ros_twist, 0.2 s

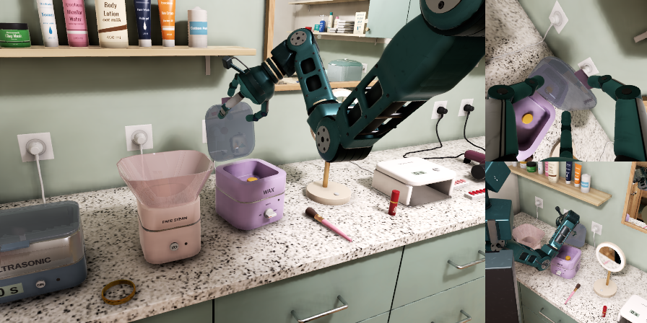R 532 -379 1155, 66 -38 -65, -33 -92 21, 80, tips 0 -49 153, 42 24 153, -42 24 152. Camera 168 508 1362, 33 -87 -35, -93 -36 2

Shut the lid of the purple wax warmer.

twist: {linear: {x: 0.076, y: -0.043, z: -0.036}, angular: {x: -0.02, y: -0.01, z: 0.01}}
gripper: {position: 0.090}
thumb: {thumb_x: 0.000, thumb_y: -0.014, thumb_z: 0.000}
index: {index_x: 0.011, index_y: 0.008, index_z: 0.000}
middle: {middle_x: -0.012, middle_y: 0.008, middle_z: 0.000}
